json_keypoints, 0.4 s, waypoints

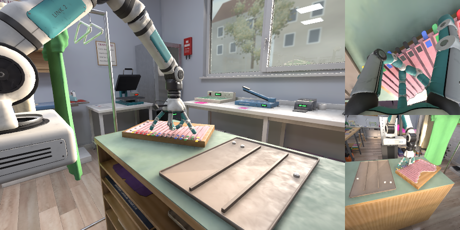R 605 99 65, -3 -1 -100, 86 51 -3, 13, tips 0 -14 133, 102 -33 138, 9 12 132, -9 12 133, -104 -34 137. Base. Camera 108 -492 299, 62 75 -21, 77 -64 -2
{"arm": {"points": [608.3, 99.5, 185.2, 590.5, 90.3, 65.7, 618.7, 107.0, 64.7], "thumb": [0.0, -13.8, 132.7], "index": [101.6, -33.1, 137.9], "middle": [8.5, 11.8, 132.4], "ring": [-9.0, 11.8, 132.5], "little": [-103.8, -33.7, 137.1]}, "base": [0.0, 0.0, 0.000]}

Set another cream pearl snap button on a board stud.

{"arm": {"points": [609.9, 193.7, 184.8, 596.7, 178.9, 65.6, 612.8, 202.9, 64.3], "thumb": [0.0, -11.2, 131.2], "index": [101.7, -33.0, 137.8], "middle": [7.6, 10.7, 131.4], "ring": [-7.1, 10.0, 131.3], "little": [-104.9, -34.4, 135.9]}, "base": [0.0, 0.1, 0.000]}
